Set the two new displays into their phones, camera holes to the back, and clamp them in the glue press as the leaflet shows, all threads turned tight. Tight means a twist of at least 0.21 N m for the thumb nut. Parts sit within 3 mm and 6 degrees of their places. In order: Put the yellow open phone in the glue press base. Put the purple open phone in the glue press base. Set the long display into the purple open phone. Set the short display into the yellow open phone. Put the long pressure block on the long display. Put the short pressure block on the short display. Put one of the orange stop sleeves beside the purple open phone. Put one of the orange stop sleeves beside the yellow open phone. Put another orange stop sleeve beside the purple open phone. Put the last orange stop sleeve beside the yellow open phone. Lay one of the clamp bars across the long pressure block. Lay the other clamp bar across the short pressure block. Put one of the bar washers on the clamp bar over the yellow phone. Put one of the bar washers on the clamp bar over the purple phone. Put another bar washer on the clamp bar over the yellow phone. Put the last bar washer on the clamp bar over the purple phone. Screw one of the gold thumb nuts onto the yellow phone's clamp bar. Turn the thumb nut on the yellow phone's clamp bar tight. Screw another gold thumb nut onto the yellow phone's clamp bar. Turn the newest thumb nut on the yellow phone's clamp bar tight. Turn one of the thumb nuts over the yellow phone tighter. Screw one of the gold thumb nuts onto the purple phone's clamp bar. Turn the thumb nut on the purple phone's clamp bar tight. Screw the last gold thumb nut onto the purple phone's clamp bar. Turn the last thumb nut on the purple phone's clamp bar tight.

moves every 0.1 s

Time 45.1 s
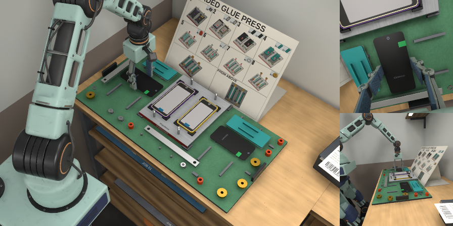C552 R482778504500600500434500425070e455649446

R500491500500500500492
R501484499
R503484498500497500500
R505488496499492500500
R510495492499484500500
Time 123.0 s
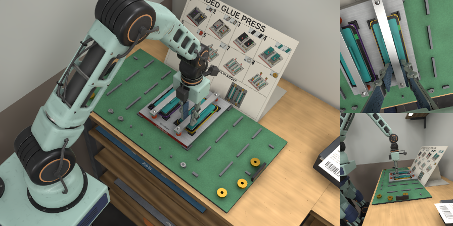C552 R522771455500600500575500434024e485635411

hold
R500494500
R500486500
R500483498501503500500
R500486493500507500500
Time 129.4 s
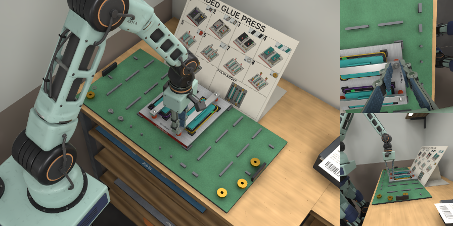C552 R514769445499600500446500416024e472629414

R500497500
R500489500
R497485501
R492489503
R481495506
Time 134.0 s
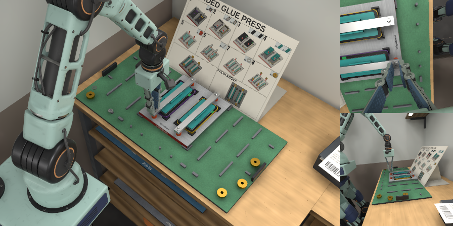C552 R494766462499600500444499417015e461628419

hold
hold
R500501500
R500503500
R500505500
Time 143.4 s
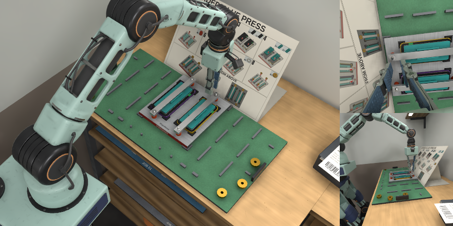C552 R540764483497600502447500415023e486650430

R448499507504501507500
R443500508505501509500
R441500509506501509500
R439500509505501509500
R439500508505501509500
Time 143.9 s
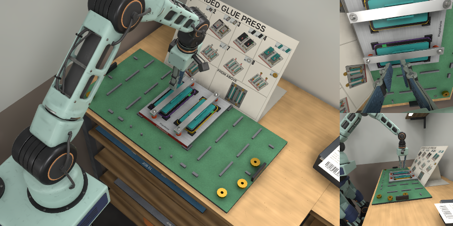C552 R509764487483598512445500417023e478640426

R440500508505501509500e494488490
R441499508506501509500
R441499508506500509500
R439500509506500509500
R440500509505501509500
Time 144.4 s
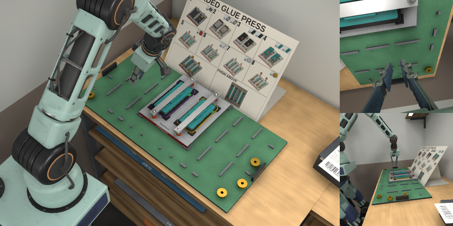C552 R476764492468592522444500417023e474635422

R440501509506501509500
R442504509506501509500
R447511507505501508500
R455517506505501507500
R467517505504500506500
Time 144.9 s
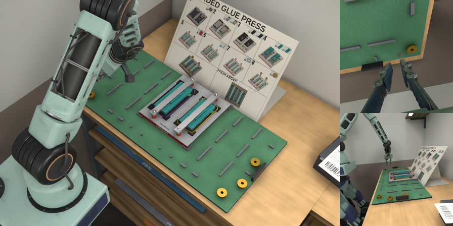C552 R446768496456584531442500419023e477637424

R481513503502500504500
R492507502
hold
hold
hold
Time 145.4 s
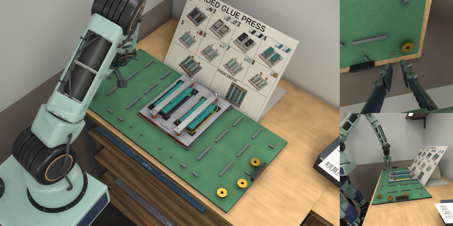C552 R441772496454582532442499419023e480641426

hold
R500508501500500500497
R499515501
R499517501
R500515500
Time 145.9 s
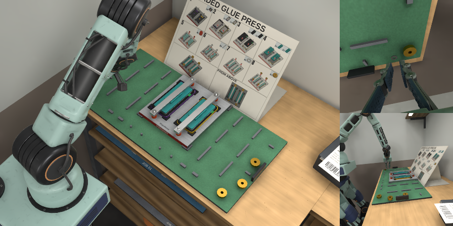C552 R441777497453582532442499419020e483645428

R500511500
R500506500
hold
hold
R500505500500500500490
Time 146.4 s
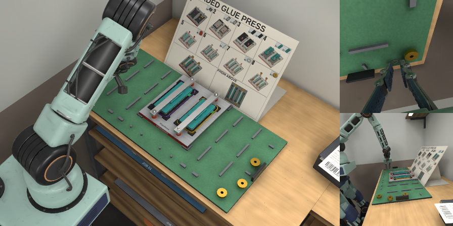C552 R441779497453582533442500418019e485647429

hold
hold
R500505500499500499495
hold
R500504501500500500494
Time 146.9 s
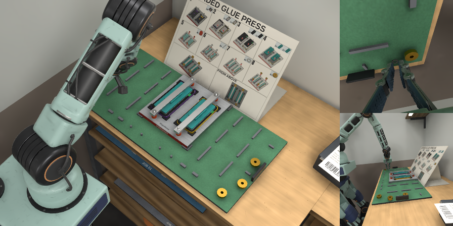C552 R441779496453582533442500418014e485648429

R500502501
R500499501
R500496500
R499494500
R499494500
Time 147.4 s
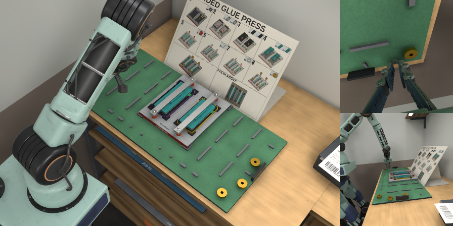C552 R441778497453582533442500418014e484646428

hold
hold
hold
R500489500
R501477500
R506470499
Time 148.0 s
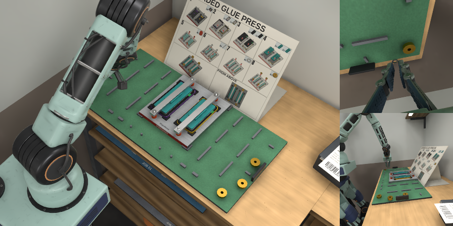C552 R441774497453582533442500419014e481642425

R513472500499500500500
R526484501
R538495501
R548500501500500500500
R554501502
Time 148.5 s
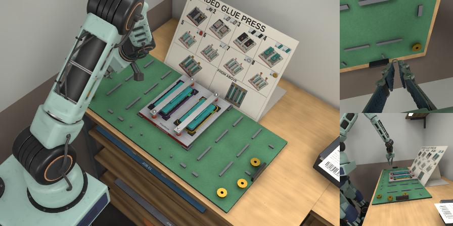C552 R457764497453582533442499419014e480638421

R556501502
R556501501
R556500501
R556500502
R556501502
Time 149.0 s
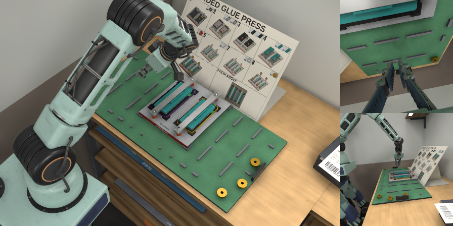C552 R484764498453582533442499418014e490645421

R556501501e522521498
R555500501
R555500501
R549501502
R542502501
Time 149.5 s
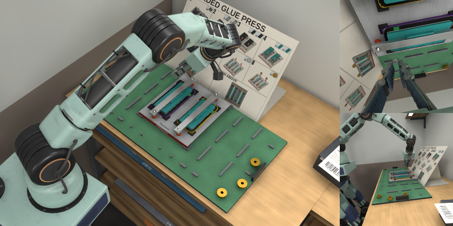C552 R515764499453582532442499418014e501659422

R530502500
R518501501501501500500
R507500501
hold
hold
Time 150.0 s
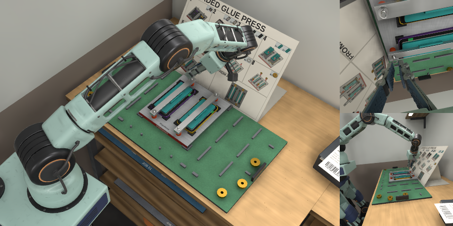C552 R526765499453582533442500419014e505665422

R500500500
R500501500
R500503501
R500504501
R500505501
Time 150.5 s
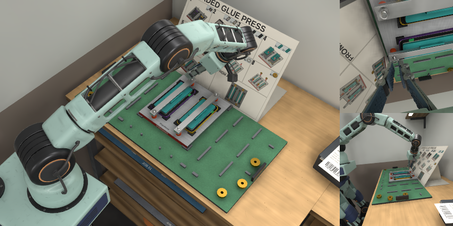C552 R526766500453582533442500419014e505665422

R500506500
R500506500
R500506500
hold
hold
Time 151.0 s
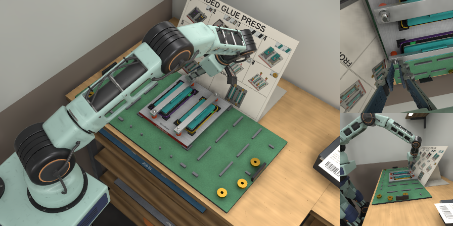C552 R526768500453582533442500419014e506667423

R500500500
hold
R500500500500500500526
hold
hold
hold
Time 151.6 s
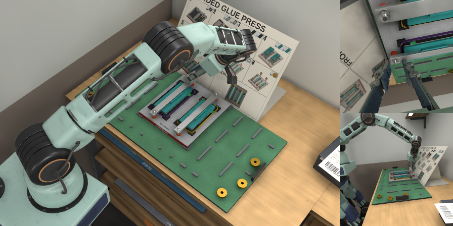C552 R526768500453582534442500419038e505667423

R500501500
hold
R500500500
R500494500
R500488499
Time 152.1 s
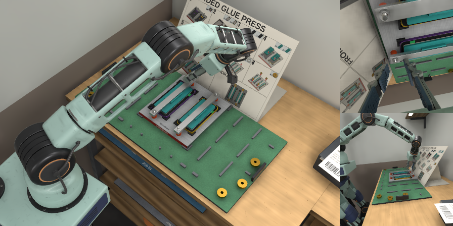C552 R526767500453582533442500419040e505666423

R501487494499497499500
R502492486498492498500
R505497474498484496500
R507500460497476494500
R509501448497469492500
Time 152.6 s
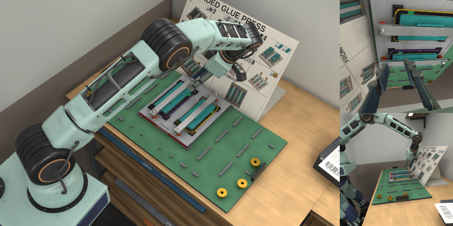C552 R529764486453586517467501406040e505664421

R510501441498464491500
R510500439498462490500
R510500439499462490500
R511500439501462490500
R512500438502462490500
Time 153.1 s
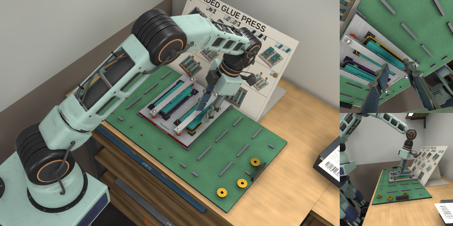C552 R534764452469594489536501407040e501652414

R511500439503462491500
R511500439505462492500
R511499440506462493500e488471461
R511499441507463493500
R511501441508463495500
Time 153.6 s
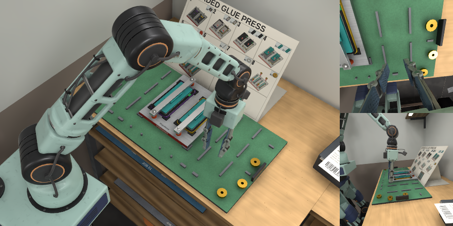C552 R540764419493599488588501453040e494635395

R510502441508463497500
R510508445508466498500
R508513453508471498500
R506514467505479499500
R503511479503487500500
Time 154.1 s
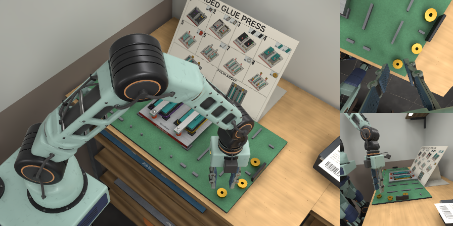C552 R544770395500600499600500504040e493632373

R502506491501494500500
R501502497500498500500
hold
hold
R500505500
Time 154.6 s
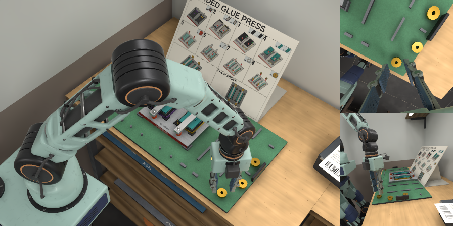C552 R545771393499600500600501508040e494633370

R500511501
R500514501
R500513500
R500511500
R500508500
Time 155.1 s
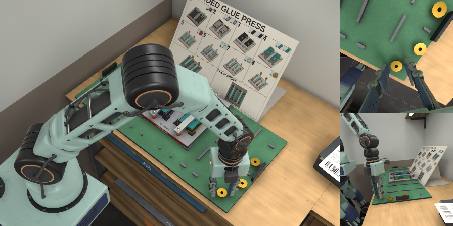C552 R545777394499600500600501508040e498637371

hold
R500501500
hold
hold
R500500500500500500481
hold
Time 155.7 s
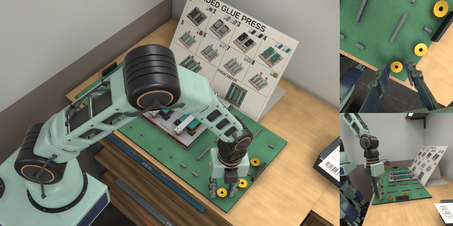C552 R545778394499600500600501508035e499637371

hold
hold
hold
hold
R500493500
R500481500
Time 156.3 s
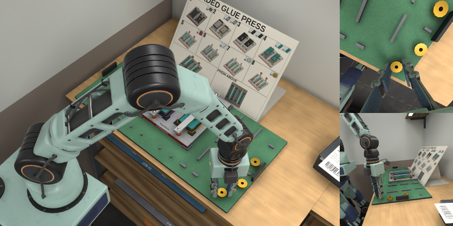C552 R545777394499600500600501508029e498636371

R498471502500497500500
R496466506500492500500
R492472513500483501500
R486485522500471501500
R482497530499460501500
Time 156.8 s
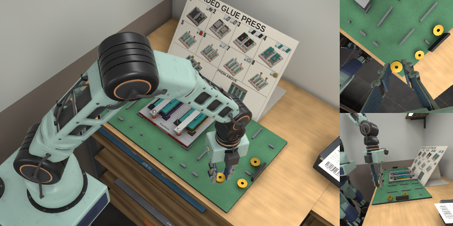C552 R541763399499600500594501534029e489629370

R479500536500453500500
R477501539500450500500
R476500540501448500500e505504502
R476500540501448501500e508506502
R477500539501449501500e509507505
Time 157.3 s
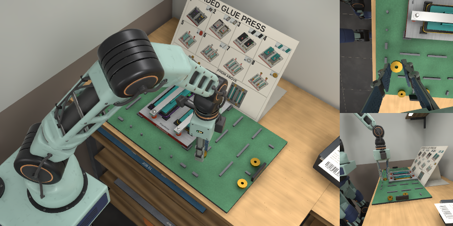C552 R529763420499600499527501596029e490630373

R476501540500449500500e511508507
R476500540500448500500
R477500537501451501500
R480501533501457501500
R485501526501467500500
